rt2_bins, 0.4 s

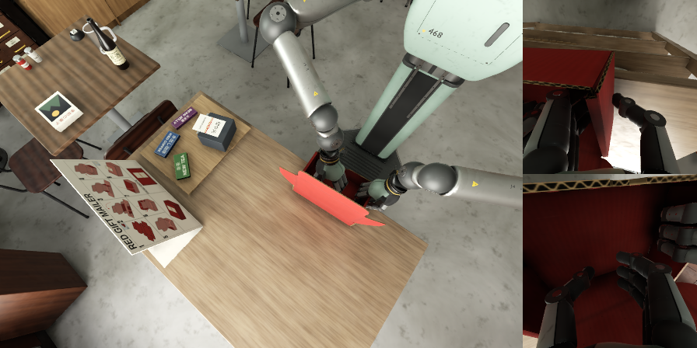R 540 -36 55, 22 36 -91, -9 93 35, 33, tips 0 -33 149, 23 18 147, 0 18 146, -23 18 147. L 495 87 32, 23 -15 -96, 2 99 -15, 8, tips 0 11 143, 23 -17 144, 0 -14 145, -23 -13 145. Base. Camera 865 -19 894, -24 -28 -93, -64 77 -6

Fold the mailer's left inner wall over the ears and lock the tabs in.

0 127 148 174 179 141 136 214 128 140 125 128 128 128 128 128 128 128 128 128 128 128 128 128 128 128 255 128 130 131 128 129 128 128 129 128 128 128 129 128 128 128
